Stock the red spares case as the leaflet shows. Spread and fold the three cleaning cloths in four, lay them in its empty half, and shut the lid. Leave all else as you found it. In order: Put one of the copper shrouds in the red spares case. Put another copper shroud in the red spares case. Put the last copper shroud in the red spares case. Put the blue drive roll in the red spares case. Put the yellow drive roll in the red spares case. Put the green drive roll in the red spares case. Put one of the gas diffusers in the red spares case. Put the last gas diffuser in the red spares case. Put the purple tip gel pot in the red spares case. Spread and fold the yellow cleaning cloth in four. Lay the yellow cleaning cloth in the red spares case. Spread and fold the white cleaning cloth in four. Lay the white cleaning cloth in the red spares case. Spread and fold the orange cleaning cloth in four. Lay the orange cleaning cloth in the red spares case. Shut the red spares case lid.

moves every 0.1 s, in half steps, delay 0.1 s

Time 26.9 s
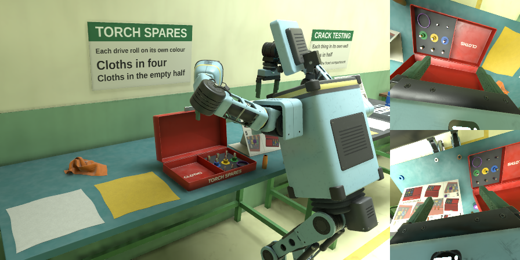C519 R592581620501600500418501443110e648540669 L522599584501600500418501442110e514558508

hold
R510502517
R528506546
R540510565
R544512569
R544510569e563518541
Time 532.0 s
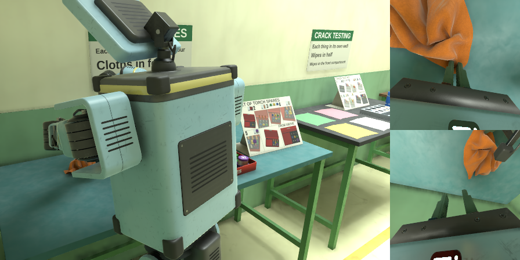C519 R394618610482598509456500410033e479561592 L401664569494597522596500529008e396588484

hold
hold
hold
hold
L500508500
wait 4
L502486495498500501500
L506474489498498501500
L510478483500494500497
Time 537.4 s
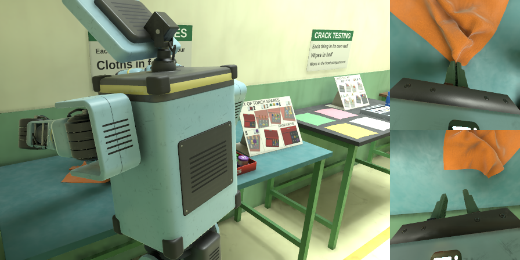C519 R402631604497600503425500433037e475550588 L417658548485596525587501550002e383583474

R523562488488524492500e501546508
R523562488488524492500e503550507
R525562487485524491500
R521554488488524492500
R514536492493514494500
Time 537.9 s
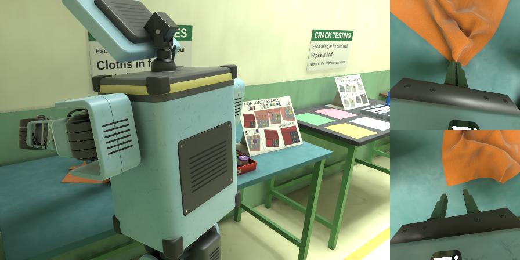C519 R408646600504600493413500450037e475561590 L417658548485596525587501550002e383583474

R505514496497504499500
hold
R500500500
R500502500
R500514496500496500500
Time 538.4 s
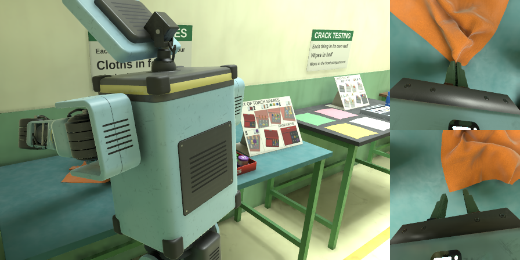C519 R410652599506599488409500458037e475564590 L417658548485596525587501550002e383583474

R500528491502494499500
R499534487503492501500
R499534487503492501500
R500530491
R503526497
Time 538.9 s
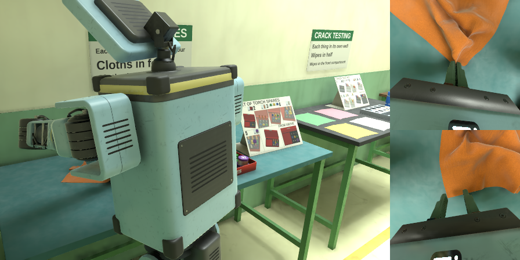C519 R410660596506599489412500453037e474568589 L417658548485596525587501550002e383583474

R501522497
R501522497
R499512498
hold
hold
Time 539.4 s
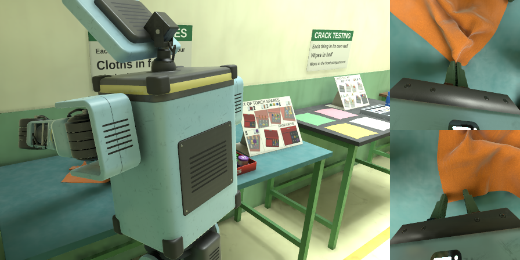C519 R411664595506599490412500453037e473572588 L417658548485596525587501550002e383583474

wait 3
R500504500
R502506499
R502506499
R500506500
R500506500
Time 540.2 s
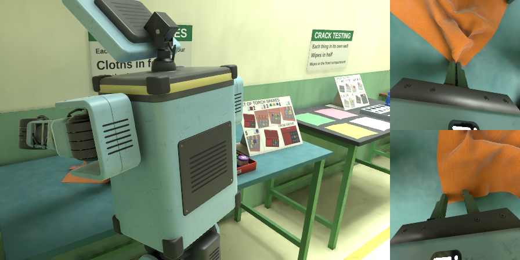C519 R411665595506599489412500453037e473572588 L417658548485596525587501550002e383583474

R499506498
hold
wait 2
R500504500500500500497
hold
R502506499498500501497
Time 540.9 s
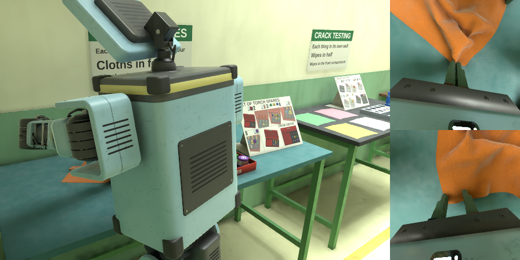C519 R411666595506599490412500453035e473573587 L417658548485596525587501550002e383583474

hold
R502506499500500500497
hold
R500506500500500500497
hold
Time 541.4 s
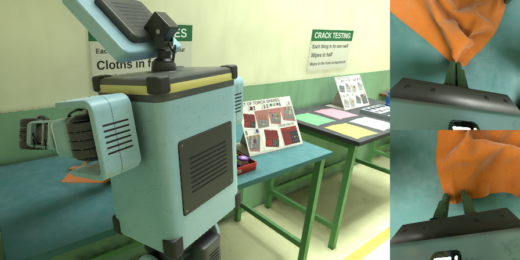C519 R411666595506599490412500453026e473573587 L417658548485596525587501550002e383583474

R500504500498500501497
hold
R500506500500500500497
hold
R502506499500500500497
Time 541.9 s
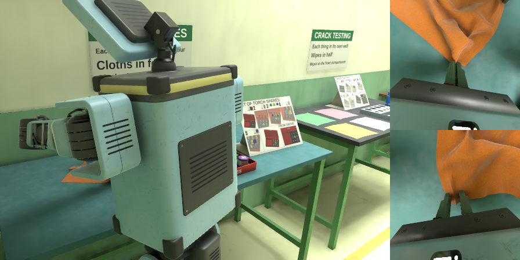C519 R411666595506599490412500453021e473573587 L417658548485596525587501550002e383583474

hold
R502506499500500500497
hold
R500504500499500498497
R500506500
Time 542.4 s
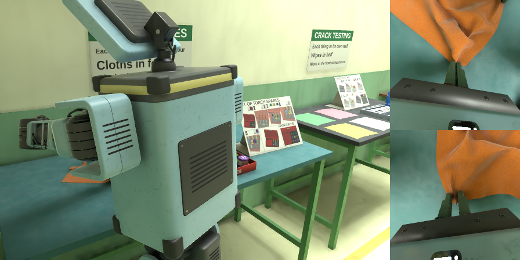C519 R411666595505599490412500453012e473572588 L417658548485596525587501550002e383583474

R500506500498500501497
hold
R502506499500500500497
hold
R502506499500498500497
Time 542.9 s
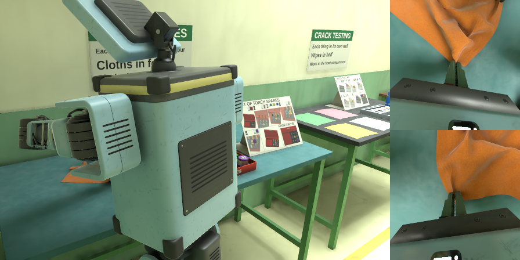C519 R411666595505599490412500453005e473573587 L417658548485596525587501550002e383583474

hold
R502506499499500498500
hold
hold
R502506499500500500507
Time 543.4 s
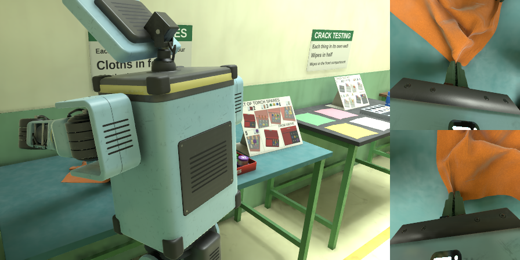C519 R411666595506599489412500453002e473573587 L417658548485596525587501550002e383583474

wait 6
R502508499
hold
R502506499
hold
hold
hold
R498488501497502499504 L499486498500502500500
R496468500497504497500 L498474495499504498500
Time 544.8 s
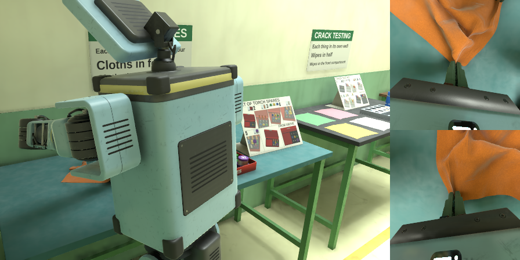C519 R411666595505599490412500453002e473573587 L417658548485596525587501550002e383583474

R492452501497506499500 L497468493499506498500
R493454499497506499500 L498470490499506498500
R494454501495506498500 L498470490499506498500
R495454502495506498500 L499468492497506499500
R493446503497506497500 L501456493497506499500e490468498
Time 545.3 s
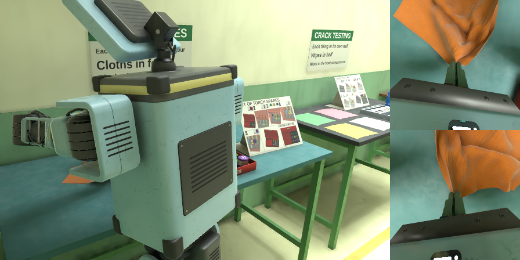C519 R409655595506599486410500457002e473567588 L416650546488596525589500546002e379579472

R494436501497506497500 L502442495497506499500e490460498
R493430499497504499500 L502436495497506499500e492460497
R493430499497504499500 L502436495497504499500
R493434499497504497500 L504438494497504499500
R494434501497506497500 L503438497497506499500
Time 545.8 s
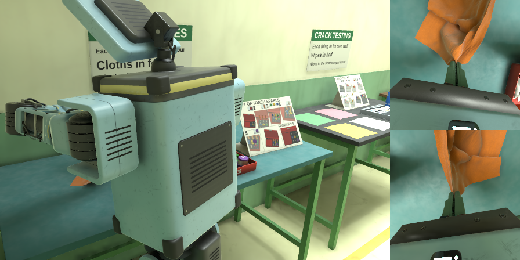C519 R407638595507598483408500462002e474559589 L417635544489597524591500541002e377569471

R493432499496506500500 L503436497497506499500
R494430501497504499500 L502436495497506499500
R496434500497504499500e499464492 L504436498497506499500
R495438498 L503438501
R496438502500502500500 L501438502499504498500
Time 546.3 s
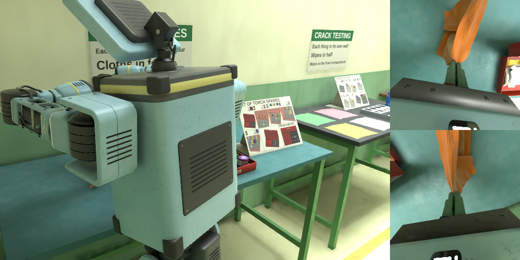C519 R405621596507598480406500466002e474550588 L417619543491597522593500536002e376560470

R496440502502502499500 L501440502497504499500
R496438500502504499500 L501438502497504499500
R497440499 L503438503
R497438499501502502500 L503440503497504499500
R496440500501502502500 L503440503
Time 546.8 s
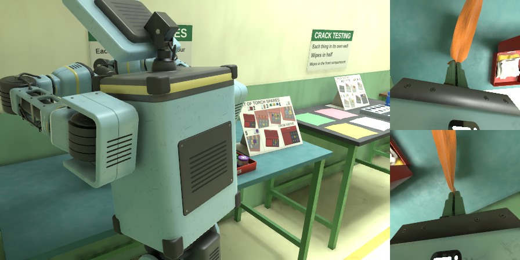C519 R404604596507598481405501468002e474543586 L418602544493597521594500533002e377551470

R496438500500504500500 L503438501497504499500
R496444500 L503442501
R498464501502502499500 L503464501500502500500
hold
hold
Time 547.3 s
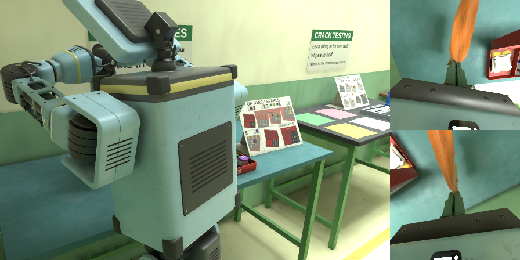C519 R403588596506598481404500471002e473537583 L419586544494598520595500530002e380544470

hold
hold
hold
hold
hold
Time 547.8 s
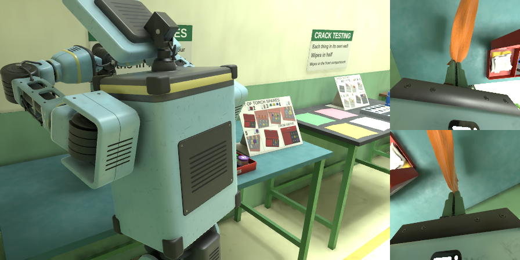C519 R403588596506598481404500471002e473537583 L419586544494598520595500530002e379544470

hold
hold
hold
hold
hold
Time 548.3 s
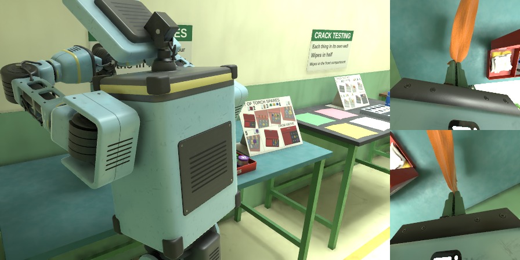C519 R403588596506598481404500471002e473537583 L419586544494598520595500530002e379544470

hold
hold
hold
hold
hold
